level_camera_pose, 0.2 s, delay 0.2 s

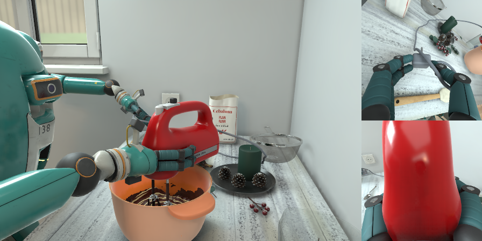R -13 234 603, 67 10 74, 74 -1 -67, 70, tips 0 -43 146, 12 43 147, -12 45 147. L -128 317 1130, 73 53 -43, -13 -51 -85, 33, tips 0 25 144, 12 -25 146, -12 -26 146. Base. Camera 1195, 0 27 96, 100 0 0
R497558401567510574574499433070t500500500i500500500m500500500 L468579532573553457487449415033t500500500i500500500m500500500 B500500500

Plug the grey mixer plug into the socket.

R497558401567510574574499433056t500543486i500466492m500465493 L469572536576533444493418443019t500461479i500532486m500533486
